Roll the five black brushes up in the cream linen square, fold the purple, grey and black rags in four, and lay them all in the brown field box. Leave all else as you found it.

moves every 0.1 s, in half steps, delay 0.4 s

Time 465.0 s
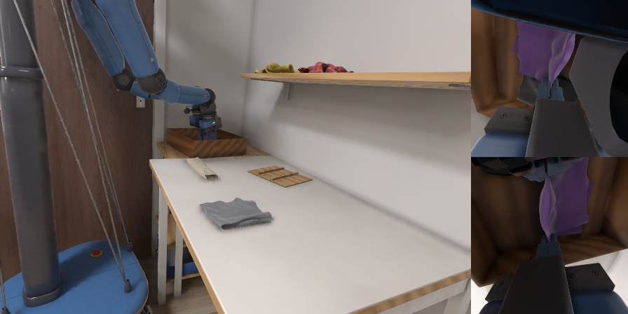C515 R480574571517597517573476564004e429503494 L464573594516597517426523437007e380506558

R489506492499500502500 L486508492
R489506492 L489506492499500502500
R489506494499500502500 L492504494
R494504495 L495504496
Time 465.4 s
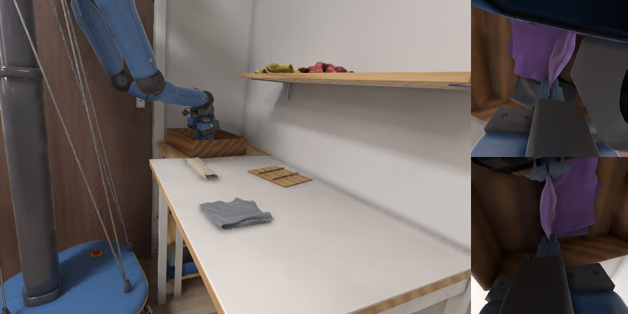C515 R477577569515598516574478564004e428504493 L462575592515597516426522437007e379507557

L497502498
hold
hold
hold
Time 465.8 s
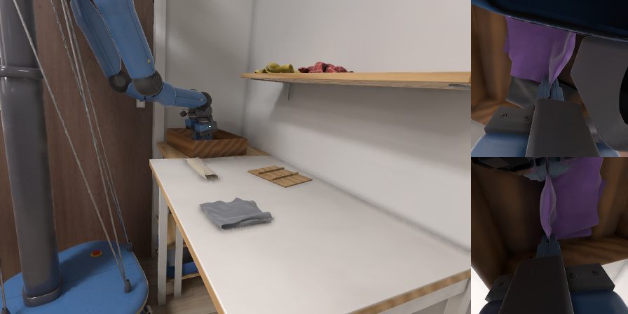C515 R475578567514598516574479564004e426505491 L460577591514598516426521436007e377508556

R497498500499500502500 L498500499499500502500
R494498498498500503500 L494500498496500505500
R491500496496500505500 L491498496495500506500
R491500496495500506500 L491498496495500506500
R491498496495500506500 L492498494496500505500
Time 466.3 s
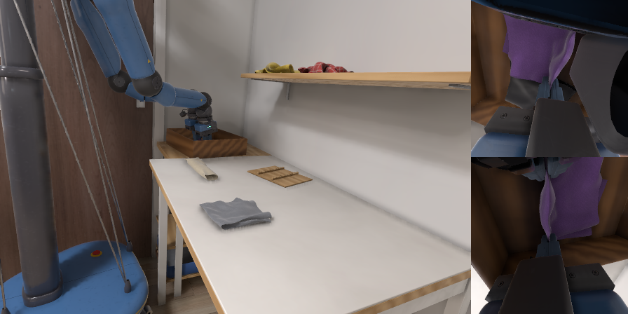C515 R475578567514598515574479564004e426505491 L459577591514598516426521436007e376508556

R494498495498500506514 L494498495496500505511
R495498496 L495498496
R497498498 L497498500
L497496500
